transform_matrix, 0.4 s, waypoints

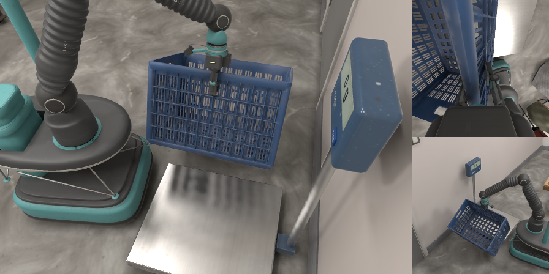R 560 105 506, -5 -22 -97, -20 -95 22, 18. Camera 626 -667 1164, -9 64 -76, 100 9 -3
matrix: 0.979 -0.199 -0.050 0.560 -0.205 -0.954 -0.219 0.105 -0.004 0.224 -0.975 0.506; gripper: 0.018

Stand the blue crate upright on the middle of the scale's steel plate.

matrix: 0.981 -0.193 -0.030 0.555 -0.196 -0.965 -0.176 -0.049 0.005 0.179 -0.984 0.528; gripper: 0.000
